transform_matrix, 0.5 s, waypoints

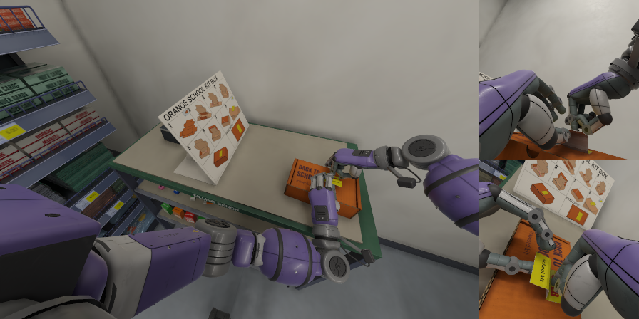R 544 -149 965, 5 14 -99, 34 93 15, 0, tips 21 44 80, 18 45 123, 6 43 75, -10 40 66. L 493 -135 990, 97 -19 -16, -25 -58 -78, 21, tips 14 -28 124, 22 -66 125, 4 -62 125, -12 -64 122. Base. Head 20 46. Camera 121 28 1392, 65 24 -72, 34 -94 0
right matrix: -0.940 0.338 0.046 0.544 0.341 0.930 0.140 -0.149 0.004 0.147 -0.989 0.965; gripper: 0.000; thumb: 0.021 0.044 0.080; index: 0.018 0.045 0.123; middle: 0.006 0.043 0.075; ring: -0.010 0.040 0.066
left matrix: -0.056 -0.246 0.968 0.493 -0.793 -0.578 -0.193 -0.135 0.607 -0.778 -0.163 0.990; gripper: 0.021; thumb: 0.014 -0.028 0.124; index: 0.022 -0.066 0.125; middle: 0.004 -0.062 0.125; ring: -0.012 -0.064 0.122
base: 0.000 0.000 0.000
head: 0.351 0.804

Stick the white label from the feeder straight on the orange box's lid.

right matrix: -0.941 0.337 0.038 0.543 0.340 0.932 0.127 -0.151 0.007 0.133 -0.991 0.951; thumb: 0.022 0.044 0.080; index: 0.016 0.054 0.126
left matrix: -0.057 -0.247 0.967 0.487 -0.793 -0.578 -0.194 -0.135 0.607 -0.778 -0.163 0.990; gripper: 0.028; thumb: 0.016 -0.021 0.124; index: 0.021 -0.065 0.125; middle: 0.004 -0.064 0.125; ring: -0.012 -0.065 0.122
